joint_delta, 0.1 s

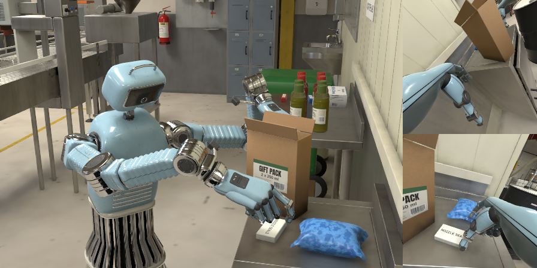R joints 107 32 -46 46 -91 60 -169, 777 85 70, -21 37 -90, 85 53 2, 49, tips 16 39 127, 16 139 127, 7 69 82, -9 63 72, -21 61 63. L joints 20 77 56 123 83 -104 25, 454 391 90, 0 0 -100, -100 0 0, 108, tips 16 -23 126, 25 -155 127, 7 -155 127, -11 -156 122, -28 -156 103. Torso joints 184. Camera 1603 -606 618, -81 49 -30, 52 85 -1

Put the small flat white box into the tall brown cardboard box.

R487501499508498491499495t500505501i500495500m500500500r500500501l501500500 L500500500500499500500500
